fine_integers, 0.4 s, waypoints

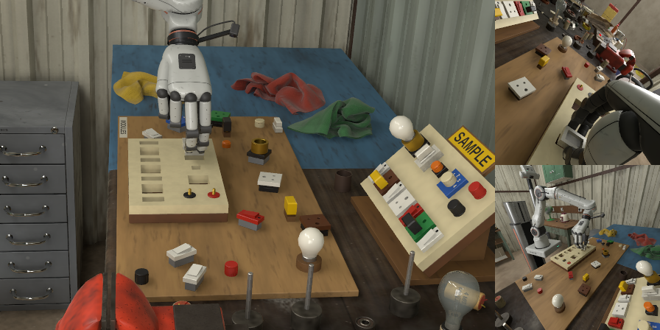R 598 -68 91, 0 0 -100, -24 -97 0, 25, tips 22 42 176, 34 88 178, 10 88 178, -15 61 79, -31 59 72. Base. Camera 56 -1556 755, 37 83 -41, 92 -38 6
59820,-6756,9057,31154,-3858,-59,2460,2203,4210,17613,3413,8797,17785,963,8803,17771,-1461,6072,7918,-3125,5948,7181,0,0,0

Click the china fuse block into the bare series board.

59629,-7030,8452,30918,-4064,-313,971,2378,6011,17112,3258,7859,17499,890,7828,17377,-1417,6046,7953,-3058,5940,7180,5,-17,0
